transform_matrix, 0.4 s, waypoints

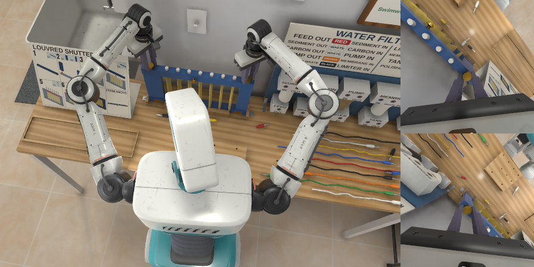R 525 -175 1054, 1 0 -100, -53 85 -1, 25. L 564 211 1054, 1 0 -100, -75 66 0, 25. Base. Camera -210 -33 2106, 42 2 -91, 6 -100 0
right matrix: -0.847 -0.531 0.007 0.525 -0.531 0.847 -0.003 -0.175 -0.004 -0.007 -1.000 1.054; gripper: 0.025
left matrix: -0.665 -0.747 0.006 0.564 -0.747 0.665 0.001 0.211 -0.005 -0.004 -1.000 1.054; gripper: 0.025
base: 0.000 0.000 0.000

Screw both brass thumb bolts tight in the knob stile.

right matrix: -0.486 -0.874 0.008 0.525 -0.874 0.486 0.001 -0.175 -0.004 -0.007 -1.000 1.055; gripper: 0.040
left matrix: -0.270 -0.963 0.006 0.564 -0.963 0.270 0.002 0.211 -0.004 -0.005 -1.000 1.055; gripper: 0.036
